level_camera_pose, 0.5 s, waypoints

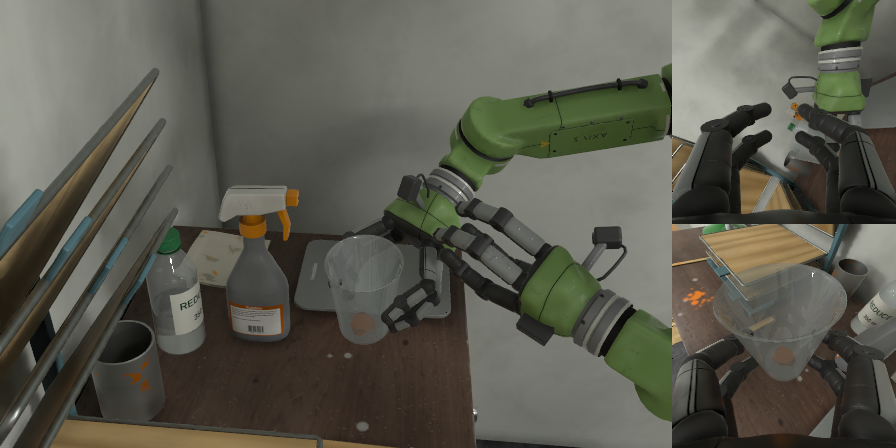R 38 537 673, -60 59 -55, -72 -9 68, 65, tips 18 -41 146, 18 39 146, -18 35 146, -18 -37 146. L 129 417 630, -73 -14 67, 25 86 45, 28, tips 18 22 146, 18 -22 146, -18 -22 146, -18 22 146. Camera 659, 0 54 84, 100 0 0
R510634418440559445428491568065t500500500i500500500m500500500r500500500 L532604407427486567525586545028t500500500i500500500m500500500r500500500

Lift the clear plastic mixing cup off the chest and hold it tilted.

R510615429463583457408472526050t500506499i500490498m500492498r500509498 Li500499500m500499500r500501500
